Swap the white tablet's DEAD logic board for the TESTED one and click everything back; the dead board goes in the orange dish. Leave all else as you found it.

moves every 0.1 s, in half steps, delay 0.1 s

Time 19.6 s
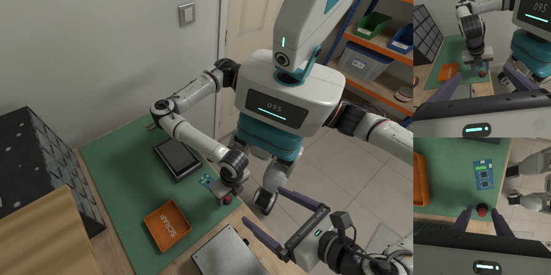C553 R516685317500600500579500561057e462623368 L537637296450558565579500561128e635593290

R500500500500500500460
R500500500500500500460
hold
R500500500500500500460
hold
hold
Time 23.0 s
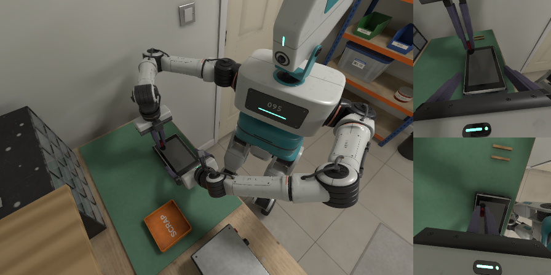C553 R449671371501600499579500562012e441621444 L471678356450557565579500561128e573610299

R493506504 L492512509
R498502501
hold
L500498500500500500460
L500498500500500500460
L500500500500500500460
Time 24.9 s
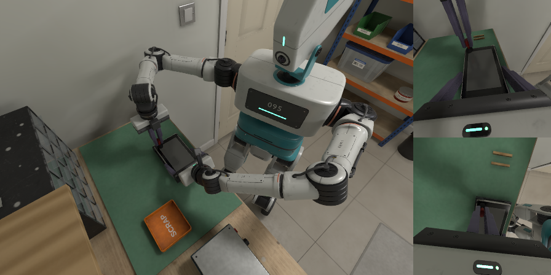C553 R447672373500600500579500562012e442621446 L469681359450557565579500561116e570612301

hold
L499522498497500499500
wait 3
R497502497
hold
hold
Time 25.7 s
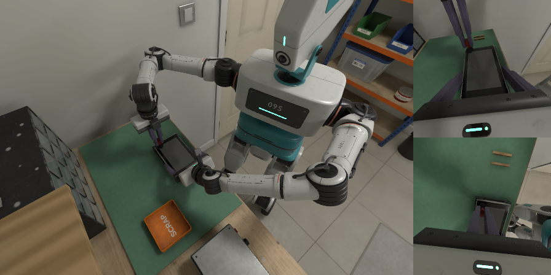C553 R447673373500600500579500562012e442621446 L469681359449556565579500561116e570613301

R496502499
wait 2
R498516501
R497528503
R497522503
R497504499
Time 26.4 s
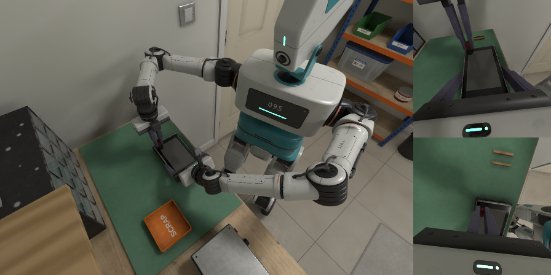C553 R446676373500600500579500562012e442621447 L469681359449556565579500561116e570613301

R497492499
R497476499
R497466499
R497472499
R497486499
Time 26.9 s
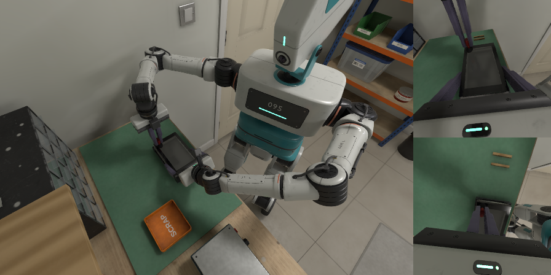C553 R446671373500600500579500562012e442621446 L469681359449556565579500561116e570613301

R497496499
hold
hold
hold
R497482499
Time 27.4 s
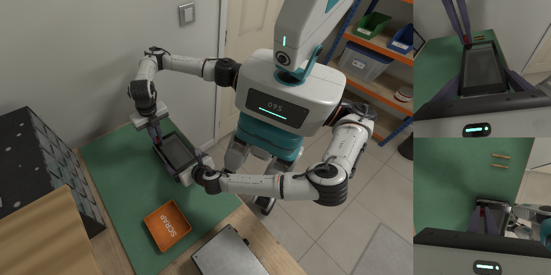C553 R446669373500600500579500562012e441621446 L469681359449556565579500561116e570613301

R497460499
R496436495
R490420489e494476468
R473420469e490468446
R456432449e492458439
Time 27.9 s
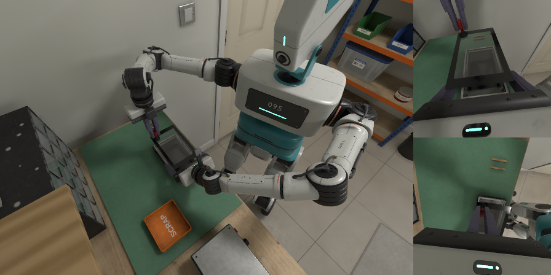C553 R445656372500600499579500562012e440617441 L469681359449556565579500561116e570613301

R442458433e497450434
R432478422e501452434
R426494417e506452429
R426506419e509464425
R440536436
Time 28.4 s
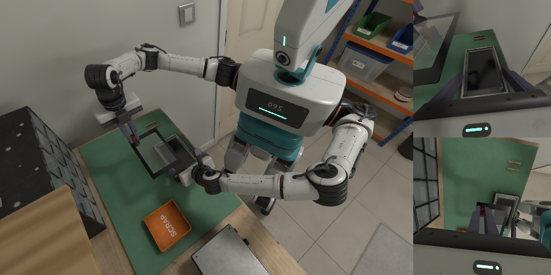C553 R430644354501600501579499562012e440605422 L469681359449556565579500561116e570613301

R458568455
R475594477
R489608491
R497606499
R498596501
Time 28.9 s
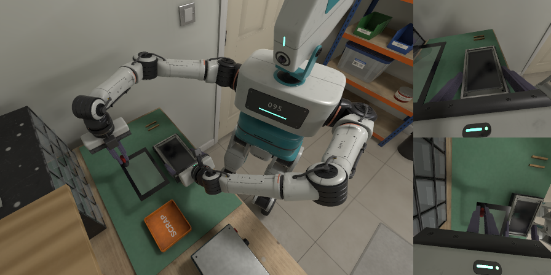C553 R421663344500600500579500562012e440609415 L469681359449556565579500561116e570613301

R498582501
R499566498
R499546498
R497530499
R497516499
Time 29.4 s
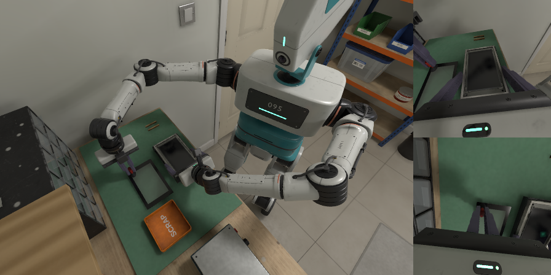C553 R421683344500600500579500562012e439617416 L469681359449556565579500561116e570613301

hold
hold
R499504503492500513500
R501504504481500525500
R502504506477500531500
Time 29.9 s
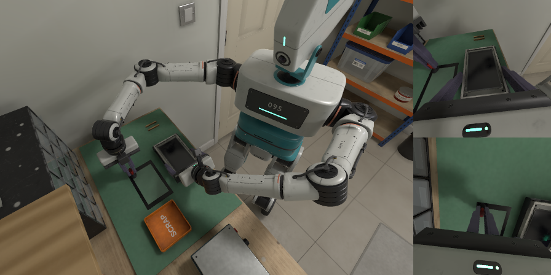C553 R421684344496600497579505562012e439617419 L469681359449556565579500561116e570613301

R504504505476500529500
R504500501480500523500
R504496501487500513500
R504482501497500503500
R508470506503500495500
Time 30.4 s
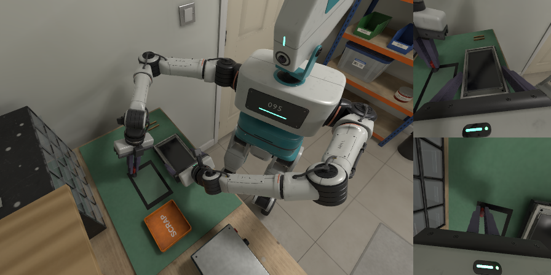C553 R422683345473594479574534558012e439619434 L469681359449556565579500561116e570613301

R530464513508500491500
R552464523511500488500
R572472531511500488500
R582480538510500486500
R587490540512500485500
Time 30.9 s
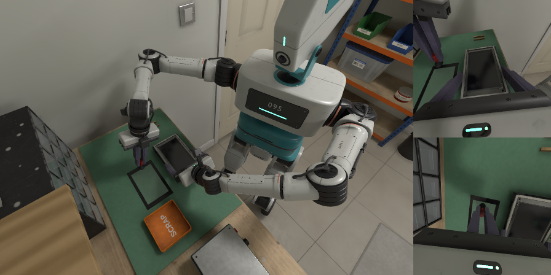C553 R434674350480597484576525560012e439616434 L469681359449556565579500561116e570613301

R587494538512500485500
R582498536510500486500
R572502533510500486500e501490502
R560502526512500485500
R549502521510500486500
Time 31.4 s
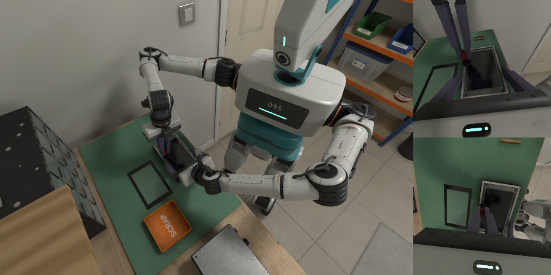C553 R457672360492599494578510561012e439615436 L469681359449556565579500561116e570613301

R532508513507500489500
R515512506506500492500
hold
R500504500
hold
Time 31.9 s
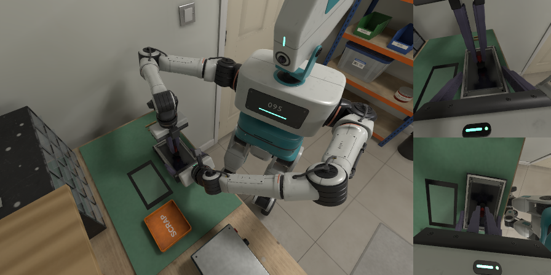C553 R465673364500600500579500562012e439615434 L469681359449556565579500561116e570613301

hold
hold
R497516499
R498528501
R498520501
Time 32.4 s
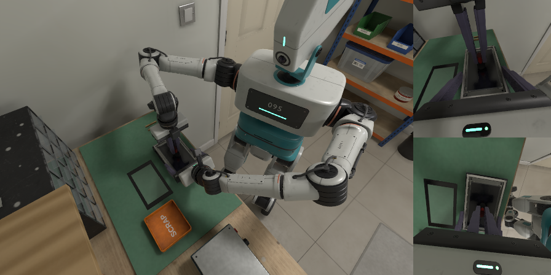C553 R465675364500600500579500562012e439615434 L469681359449556565579500561116e570613301

R498504501
R497486499500500500500
R497464499
R494436494
R487418485
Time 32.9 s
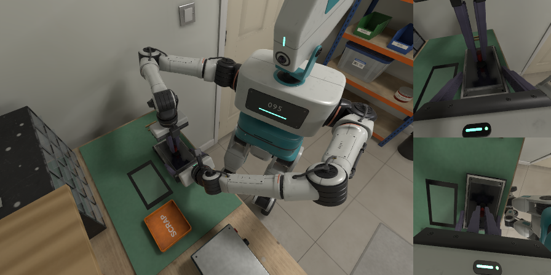C553 R465671364500600500579500562012e439615434 L469681359449556565579500561116e570613301

R473414471
R459420455
R445444436e502470444
R435472425e505474439
R432506422
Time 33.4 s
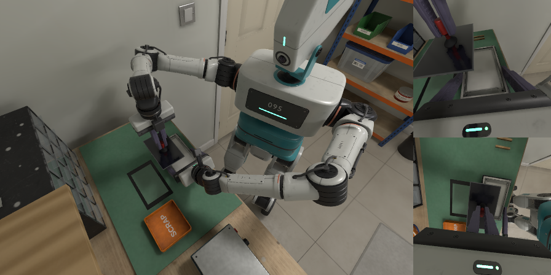C553 R455651352501600501579499562012e440607424 L469681359449556565579500561116e570613301

R433536427
R444566441
R458590455
R473598469
R484596482
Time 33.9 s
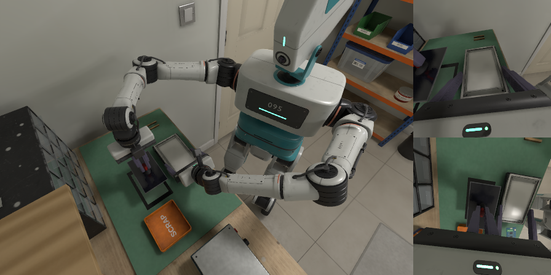C553 R441665336500600501579499562012e440610410 L469681359449556565579500561116e570613301

R491584492
R495566497
R495548497500502500500
R497532499
R500516500
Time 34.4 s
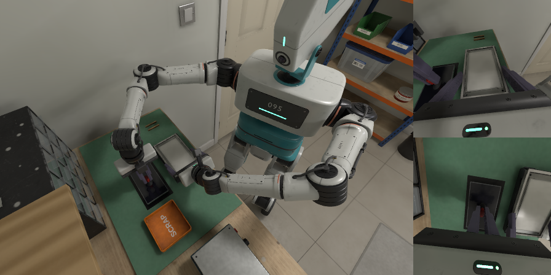C553 R439683334500600500579500561012e440617409 L469681359449556565579500561116e570613301

R498506501
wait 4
R497504499
hold
hold
R501506502490500514500
R501504504479500526500
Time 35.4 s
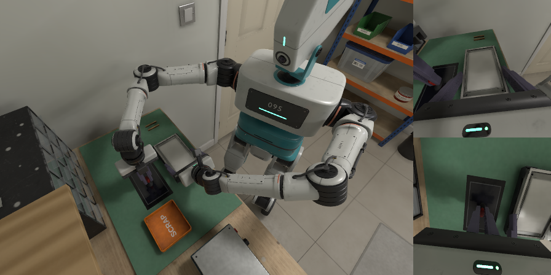C553 R439684335500600500579500561012e440618409 L469681359449556565579500561116e570613301

R504504505476500529500e494496553
R503506503478500529500
R503506503482500523500
R503498501488500515500
R503480503497500503500
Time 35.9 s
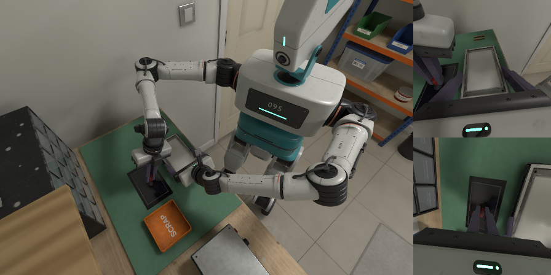C553 R441683336474594480575533558012e438618421 L469681359449556565579500561116e570613301

R504464507504500494500
R517450520509500489500
R534446539512500485500
R550460561512500485500
R561480575512500485500
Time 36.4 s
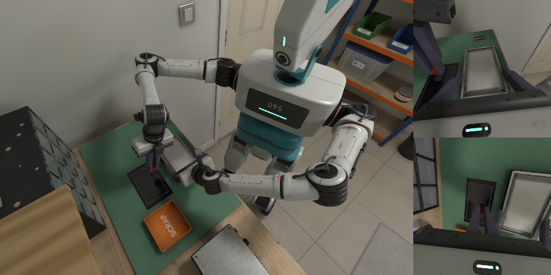C553 R447671342481597485577524559012e439614424 L469681359449556565579500561116e570613301

R561494576513500483500e503494539
R558504571513500483500
R549512559513500483500
R539516546514500485500
R522520528511500488500
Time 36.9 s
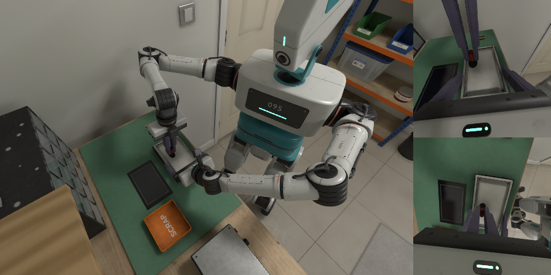C553 R462671361495600496579507561012e439614433 L469681359449556565579500561116e570613301

R511520513508500491500
R503514503
hold
hold
R497502499
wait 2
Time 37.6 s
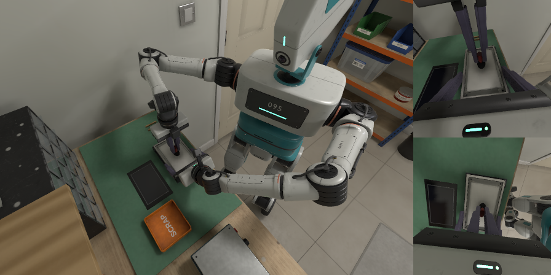C553 R465674364500600500579500561012e439615434 L469681359449556565579500561116e570613301

R497516499
R496526499
R496520499
R497504499
R497488499
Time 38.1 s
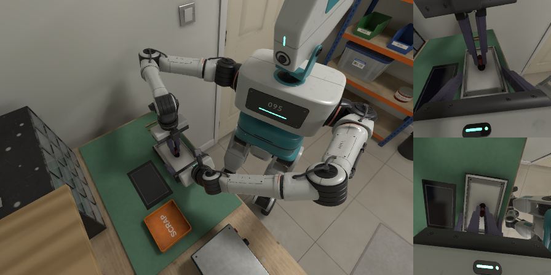C553 R465677364500600500579500561012e439616434 L469681359449556565579500561116e570613301

R497464499
R497436497
R493420492
R476422472e501468470
R456434449e500470456
